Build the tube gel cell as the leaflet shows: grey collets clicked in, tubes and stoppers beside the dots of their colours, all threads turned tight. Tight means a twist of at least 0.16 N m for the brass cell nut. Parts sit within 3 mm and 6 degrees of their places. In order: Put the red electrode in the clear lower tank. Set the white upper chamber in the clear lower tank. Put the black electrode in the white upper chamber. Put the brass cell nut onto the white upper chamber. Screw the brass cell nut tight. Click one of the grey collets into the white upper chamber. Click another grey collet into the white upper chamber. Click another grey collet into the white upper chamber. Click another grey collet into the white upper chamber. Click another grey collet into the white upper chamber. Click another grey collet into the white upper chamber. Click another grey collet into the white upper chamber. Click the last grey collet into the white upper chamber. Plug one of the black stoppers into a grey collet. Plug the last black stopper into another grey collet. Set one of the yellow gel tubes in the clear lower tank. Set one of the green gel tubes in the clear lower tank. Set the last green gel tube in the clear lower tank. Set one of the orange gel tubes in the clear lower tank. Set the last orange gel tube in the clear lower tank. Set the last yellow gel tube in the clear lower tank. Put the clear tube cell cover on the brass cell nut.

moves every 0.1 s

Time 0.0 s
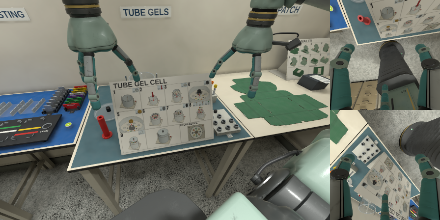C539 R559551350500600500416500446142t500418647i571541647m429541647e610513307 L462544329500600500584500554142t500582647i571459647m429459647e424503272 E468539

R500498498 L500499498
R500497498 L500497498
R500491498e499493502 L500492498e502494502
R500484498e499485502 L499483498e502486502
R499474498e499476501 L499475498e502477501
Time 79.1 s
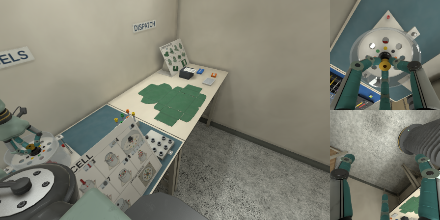C540 R636552228500600500416500554142t500418647i571541647m429541647e619514163 L365617330500600500574500568021t500519646i516490646m484491646e367541263 E533540

L499500498500570500500
L499500498500566500500t500490496i487508494m513506494e502490503
L499500499500547500500t500497499i495503498m505502498
Lt500501500i501500500m499500500
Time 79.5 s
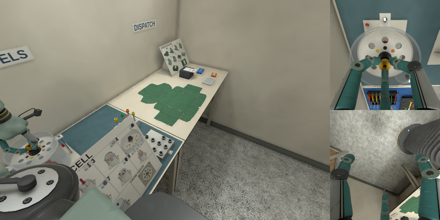C540 R636551228500600500416500554142t500418647i571541647m429541647e619513163 L364616330500600500599500488022t500519647i517490647m484491646e368537263 E533540

Lt500502500i502499500m498499500
L500501499500497500500t500503500i502499500m497498500
L500500499500478500500t500504500i503498500m497498500e499505499
L500499499500456500500t500504499i503498499m497498500
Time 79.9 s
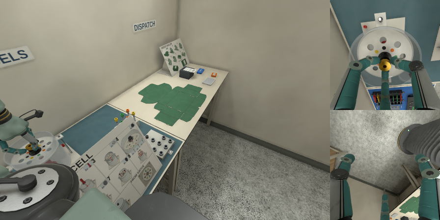C540 R636551228500600500416500554142t500418647i571541647m429541647e619513163 L365617330500600500599500488029t500523647i519489647m481489646e368537263 E533540

L500498499500440500500t500503500i503498500e498510499
L500498499500434500500m498499500
L500499499500432500500e498512497
L500499499500432500500
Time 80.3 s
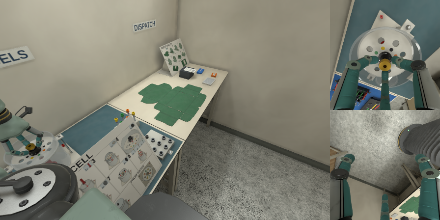C540 R636551228500600500416500554142t500418647i571541647m429541647e619513163 L365617330500600500582500557035t500526647i522487647m478488646e367540263 E533540

L500499499500432500500e498513497
L500499499500432500500
L500499499500432500500e498515497
L500499499500432501500
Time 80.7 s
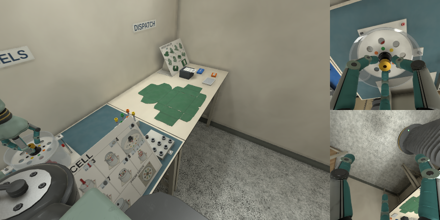C540 R636551228500600500416500554142t500418647i571541647m429541647e619513163 L365617330500600499515500599035t500526647i522487647m478488646e367545262 E533540

L500499499500432501500e498517498
L500499499500432501500
L500499499501432500500
L499499499501432500500e499518498
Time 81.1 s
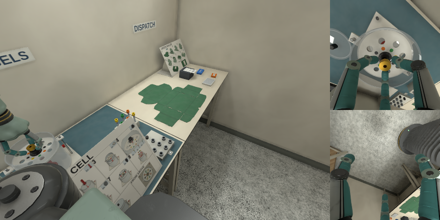C540 R636552228500600500416500554142t500418647i571541647m429541647e620514163 L365618331500600500440500580035t500526647i522487647m478488646e366551261 E533540

L500499498500432500500
L500498499500432500500
L500499499500432500500e500518500
L500499499500432500500
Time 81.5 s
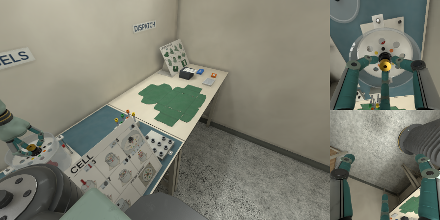C540 R636552228500600500416500554142t500418647i571541647m429541647e620514163 L365618330500600500401500512035t500526647i522487647m478488646e366557261 E533540

L500499499500432500500
L500498499500432500500t500495500i496502500m503502500e501520502
L500498499500431500500i495503500m504502500
L500499499500434500500t500494500m504502500
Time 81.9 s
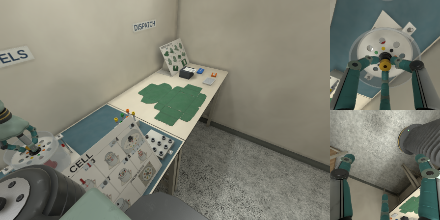C540 R636551228500600500416500554142t500418647i571541647m429541647e619513163 L365617330500600500423500436029t500522647i520488647m480489646e366562261 E533540

L499499499500453500500t500494500i495503500m504502500
L499499499500475500500t500499500i495503500m504502500
Lt500497499i497502499m502502499
L500499499t500492496i490505495m508505496
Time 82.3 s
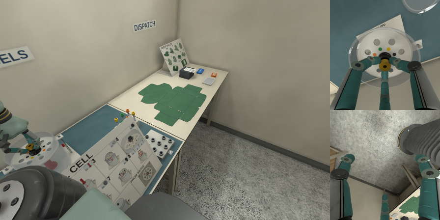C540 R636551228500600500416500554142t500418647i571541647m429541647e619513163 L365617331500600500455500411025t500520648i518490648m482489647e367565261 E533540

Lt500489495i487507493m511507494
L500499499500504500500
L500499499500523500500e500497499
L500498499500546500500
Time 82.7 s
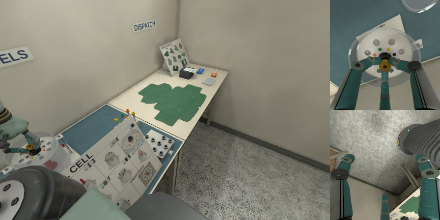C540 R636551228500600500416500554142t500418647i571541647m429541647e619513163 L365617330501600500450500414022t500519647i516490647m483490646e366565261 E533540

L500498499501563500500
L500499499500569500500i488508493m512506494e498479498
L500498499500570500500
L500499499500570500500t500489495m513506494e498481501
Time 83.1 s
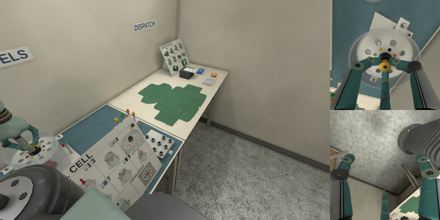C540 R636551228500600500416500554142t500418647i571541647m429541647e619513163 L365616330500600500404500472022t500519647i515490646m482491646e366558261 E533540

L500498499500570500500i488509493m514506493
L500498499500571499500t500487494i486510492m516507492e500483501
L500499499500571500500i485510491
L500498499500571500500
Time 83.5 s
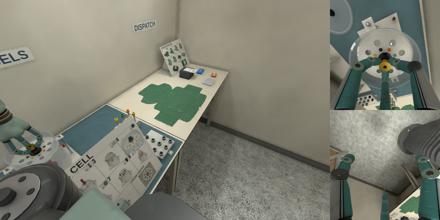C540 R636552228500600500416500554142t500418647i571541647m429541647e620514163 L365618330500600499415501553022t500519646i516490646m483491646e366553261 E533540

L501498499500570500500e501484502
L501498499500570500500
L501498499500571499500
L501498498500571499500e502485501
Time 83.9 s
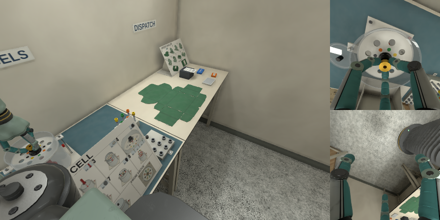C540 R636551228500600500416500554142t500418647i571541647m429541647e620513163 L365617331500600500482500598022t500519646i516490646m483491646e367547262 E533540

L501498498500571500500
L501498498500570500500e502488501
L500498498500571500500i486511491m516507492
L500498498500571500500e501490502
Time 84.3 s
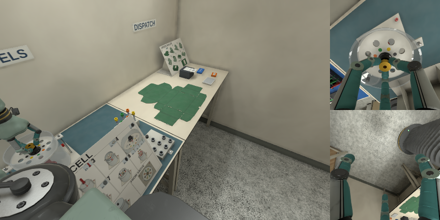C540 R636550228500600500416500554142t500418647i571541647m429541647e619513163 L365616330500600500561501580022t500519646i516490646m483491646e367541262 E533540

L500498498500571500500
L500498498500566500500t500490496i489508494m512506494
L500498498500547500500t500497498i496503498m504502498e501494501
Lt500501500i500499500m499500500
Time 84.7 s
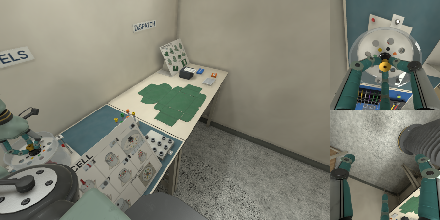C540 R636551228500600500416500554142t500418647i571541647m429541647e619513163 L365617330499600500599501515022t500519647i516490646m483491646e368538263 E533540

Lt500502500i502499500m498499500
L500499498500497500500t500503500i503499500m497498500
L500499499500479500500t500504500i503499500m497498500
L501500499500458500500m498499500
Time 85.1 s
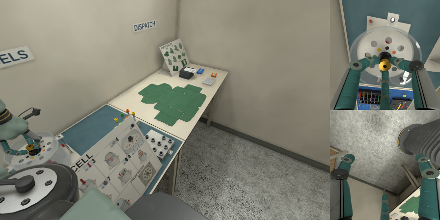C540 R636551228500600500416500554142t500418647i571541647m429541647e619513163 L365617330499600500599501515029t500523647i519489647m480489646e368539263 E533540

L500499499500443500500i502499500m499499500e498510498
L500499499500437500500t500501500
L500499499501436500500t500501500m499499500
L500499499500435500500i501499500e498513498
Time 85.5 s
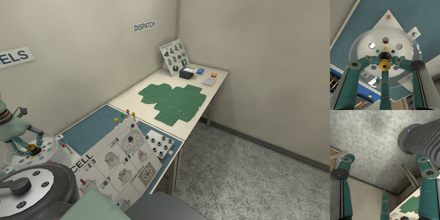C540 R636552228500600500416500554142t500418647i571541647m429541647e619514163 L365617331500600500566500575033t500525647i521488647m479488646e367542263 E533540

L500499499500435500500
L499498499500435500500
L499499499500435500500e499512498
L500499499500435500500
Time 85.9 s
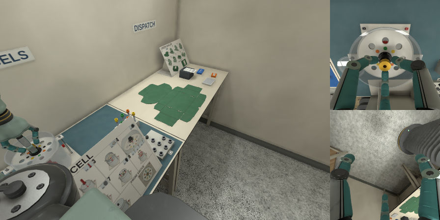C540 R636552228500600500416500554142t500418647i571541647m429541647e620514163 L365617330500600499495501600034t500525647i522487647m478488646e366546262 E533540

L500499499500435500500e499515497
L500498499500436501500
L500498499500436501500e499516498
L500499499500436500500
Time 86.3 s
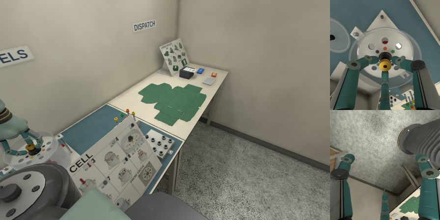C540 R636551228500600500416500554142t500418647i571541647m429541647e619513163 L365616331500600500428500569034t500525647i522487647m478488646e366550261 E533540

L500499499500435500500e499518498
L499499499500435500500
Re501500500 L500499499500435500500e500519499
L500499499500435500500
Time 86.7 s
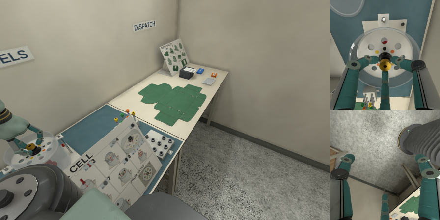C540 R636551228500600500416500554142t500418647i571541647m429541647e619513163 L365617331500600500400500499035t500525647i522487647m478488646e366556261 E533540

L500499499500435500500
L500499498500435500500t500496500i496503500m503501500e501519500
L500499498500434500500t500495500m504502500
L500499499500436500500t500495500i495503500e502522501
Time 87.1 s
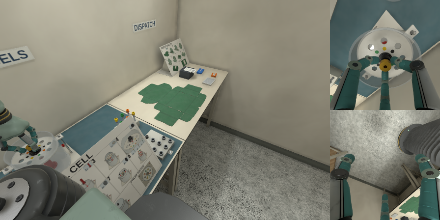C540 R636551228500600500416500554142t500418647i571541647m429541647e619513163 L365617330501600500429501430029t500522647i519489647m480488646e366563261 E533540

L499498499500453500500t500495500i495503500m504502500
Lt500499500i495503500m504502500
L500499499i499500499m504502500
Lt500494497i493503496m505504497
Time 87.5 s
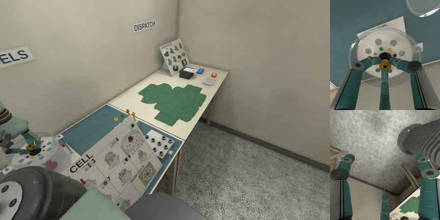C540 R636551228500600500416500554142t500418647i571541647m429541647e619513163 L365617330501600500463500407025t500521647i517491648m482489647e367567261 E533540

Lt500489495i487507493m511507494
hold
hold
L500498499500523500500m510507495
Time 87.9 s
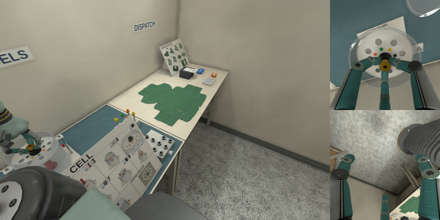C540 R636551228500600500416500554142t500418647i571541647m429541647e619513163 L365617330501600500462500407022t500519646i516491646m483490646e367567261 E533540

L500498499500546500500
L500498499500564500500e498479499
L500498499500569500500
L500499499500570500500e499481500
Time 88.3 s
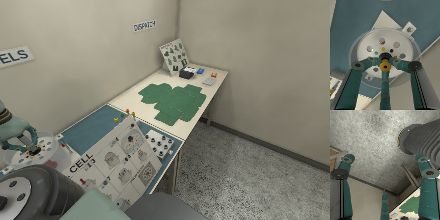C540 R636551228500600500416500554142t500418647i571541647m429541647e619513163 L365617330500600500411500455022t500519646i515491646m482491646e366560261 E533540

L500498499500571500500
L500498499500571500500e500482500
L500498499500571500500
L500499500500571500500t500490496i489508494m512506494e500485501
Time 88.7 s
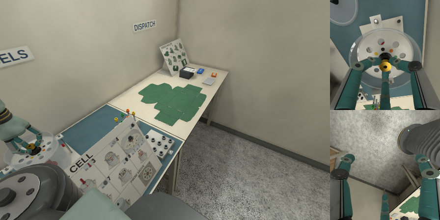C540 R636551228500600500416500554142t500418647i571541647m429541647e619513163 L365617330500600499407500536022t500519646i515491646m482491646e366554261 E533540

L500498500500571500500
L501498499500571500500t500488495i487509493m514506493
L501499499500570499500t500487495i485510492m515508492e501485501
L501498499500570499500t500487494i484510491m516508491
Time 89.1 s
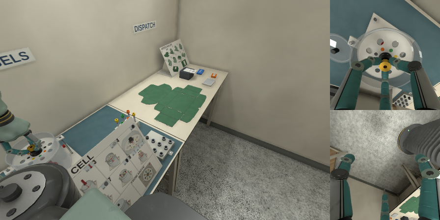C540 R636553228500600500416500554142t500418647i571541647m429541647e620514163 L365618331500600499464500593022t500519647i516491646m483490646e366549262 E533540

L501498499500570499500m515508492
L501498499500571500500e502486502
L501498499500571500500
L501498498500571500500e502489501
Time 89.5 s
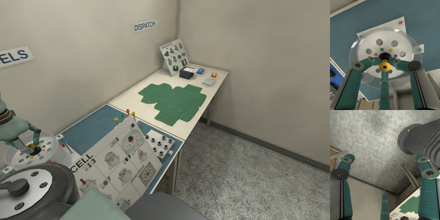C540 R636551228500600500416500554142t500418647i571541647m429541647e620513163 L365617331500600500545501589021t500519646i516491646m483490646e367543263 E533540

L501498498500571500500
L501498498500570500500e502489501
L501498498500566500500t500490496i488508494m512507494
L501498498500547499500t500497499i496503498m504502498
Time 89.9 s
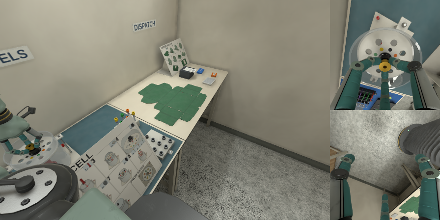C540 R636551228500600500416500554142t500418647i571541647m429541647e619513163 L365617331499600500596501529022t500519646i516491647m483490646e368539263 E533540

Lt500501500i501500500m499500500
Lt500502500i502499500m498499500
L500499498500498500500t500504500i502499500m497499500
L500499499500478500500t500504500i503499500m497498500e499505499
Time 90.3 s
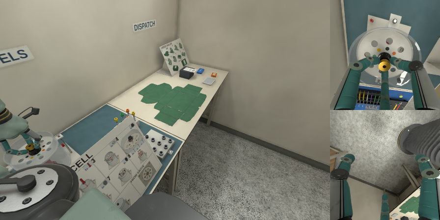C540 R636551228500600500416500554142t500418647i571541647m429541647e619513163 L365617330500600500598500519028t500522647i519489647m481489646e368537264 E533540

L499499499500457500500i502499499m498499500
L499499499500441500500t500502500e498511497
L499499499500436500500i502499500
L500499499500434501500t500501500m499500500e498513497
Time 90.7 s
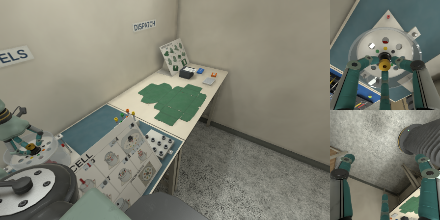C540 R636551228500600500416500554142t500418647i571541647m429541647e619513163 L365617331500600500566500575032t500524647i521488646m479488646e367540263 E533540

L500499499500434501500t500501500
L500499499500434500500e498513497
L500499499500434500500
L500499499500434500500e498515497
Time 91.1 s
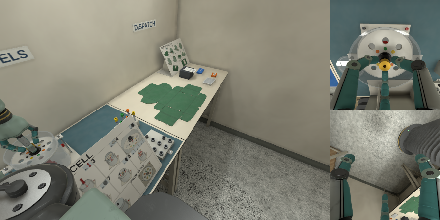C540 R636551228500600500416500554142t500418647i571541647m429541647e619513163 L365617331500600500494500600034t500525647i522487647m478488646e367545262 E533540

L500499499500434500500
L500499499500434500500e499516498
L499499498500434500500
L499499499500434501500e499517498
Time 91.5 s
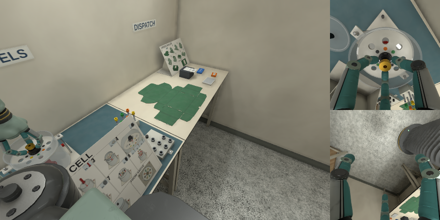C540 R636550228500600500416500554142t500418647i571541647m429541647e619513163 L365616330500600500426501567034t500525647i522487647m478488646e366549261 E533540

L500498499500434500500
L500498499500434500500e499518498
L500499499500434500500
L500499499500434500500e500518499
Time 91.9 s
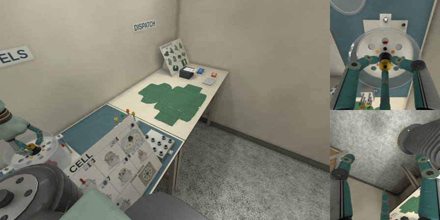C540 R636551228500600500416500554142t500418647i571541647m429541647e619513163 L365617330500600500400500495034t500525647i522487647m478488646e366555261 E533540

L500498499500434500500
L500499499500434500500e501521500
L500498499500434500500t500496500i496502500m503502500
L500499499500433500500t500495500i495503500m504502500
